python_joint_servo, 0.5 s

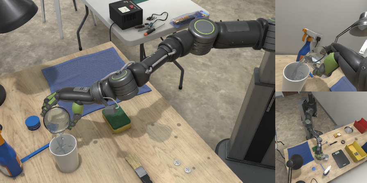R joints 109 74 59 45 -143 -41 101, 494 -744 1040, 43 -45 -78, -6 -88 47, 62, tips 14 7 113, 25 85 113, 7 85 114, -12 86 111, -28 81 97. Torso joints 768. Camera 952 -390 1652, -70 -18 -69, -25 97 0
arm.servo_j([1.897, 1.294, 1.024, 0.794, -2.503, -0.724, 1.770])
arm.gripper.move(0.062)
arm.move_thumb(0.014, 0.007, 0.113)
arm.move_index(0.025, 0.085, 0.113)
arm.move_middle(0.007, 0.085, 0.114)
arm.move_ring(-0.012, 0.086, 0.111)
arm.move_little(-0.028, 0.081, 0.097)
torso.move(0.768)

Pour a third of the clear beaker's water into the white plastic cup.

arm.servo_j([1.899, 1.268, 0.998, 0.792, -2.549, -0.762, 1.740])
arm.gripper.move(0.047)
arm.move_thumb(0.020, 0.052, 0.102)
arm.move_index(0.024, 0.069, 0.114)
arm.move_middle(0.006, 0.073, 0.113)
arm.move_ring(-0.011, 0.081, 0.111)
